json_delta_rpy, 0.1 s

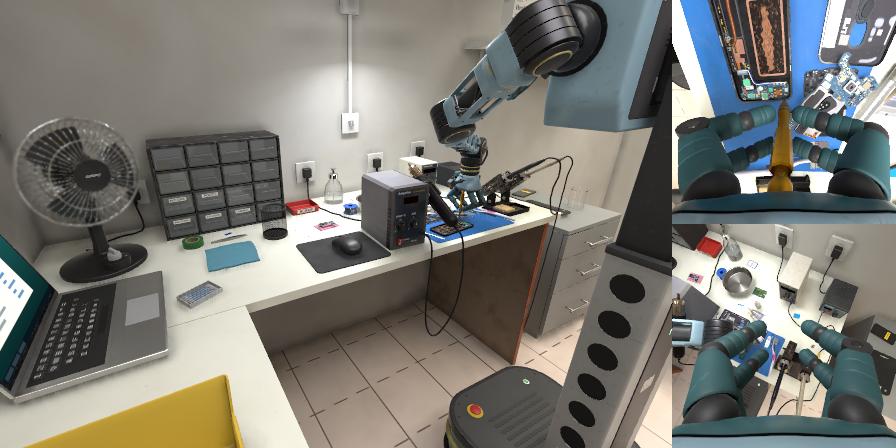R 470 -222 1168, 58 27 -77, 42 -91 0, 35, tips 19 -26 131, 19 26 131, -19 26 131, -19 -26 131. L 438 -52 788, 0 0 -100, 100 2 0, 13, tips 19 14 109, 19 -15 109, -19 -14 109, -19 14 109. Base. Camera -353 844 1214, 82 -41 -39, -46 -89 -2

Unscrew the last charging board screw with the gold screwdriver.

{"left": {"position": {"x": -3.8, "y": 1.8, "z": -0.1}, "rotation": {"roll": -0.4, "pitch": 0.3, "yaw": -11.5}}}
